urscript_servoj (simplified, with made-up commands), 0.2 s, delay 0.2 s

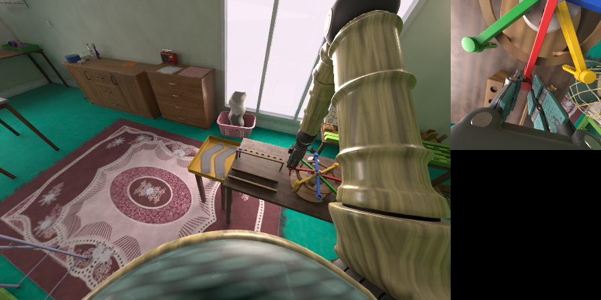R joints 125 12 -21 109 34 -19 65, 636 -481 161, 2 -1 -100, -87 49 -2, 20. Torso joints 776. Base. Head -8 46. Camera 130 -12 871, 69 -10 -72, -14 -99 0
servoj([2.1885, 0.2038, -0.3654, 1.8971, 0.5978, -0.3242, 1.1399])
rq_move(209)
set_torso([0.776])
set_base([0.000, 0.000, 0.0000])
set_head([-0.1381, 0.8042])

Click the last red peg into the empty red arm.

servoj([2.1921, 0.2001, -0.3677, 1.8985, 0.5974, -0.3280, 1.1417])
rq_move(254)
set_base([0.000, 0.000, 0.0002])
set_head([-0.1355, 0.8048])
